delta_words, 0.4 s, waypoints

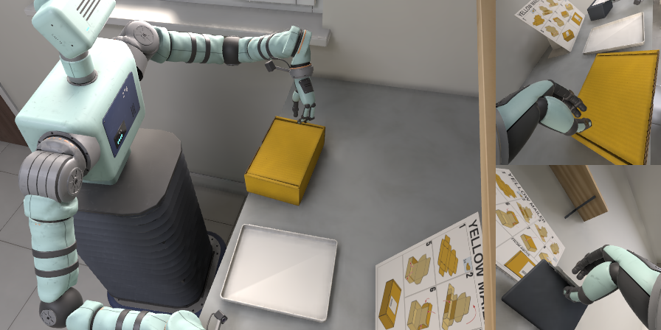R -48 873 212, 78 41 -47, 35 -91 -21, 23, tips 13 21 104, 17 58 105, 4 57 105. L 67 816 868, -25 97 1, -52 -14 84, 12, tips 12 -27 105, 18 -52 106, 3 -52 105. Base. Camera 952, -7 76 65, 100 9 0

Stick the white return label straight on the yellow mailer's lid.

R right 0 close 9t500504500i500495500m500494500 L right 0 open 1t500500500i500500500 B500500500
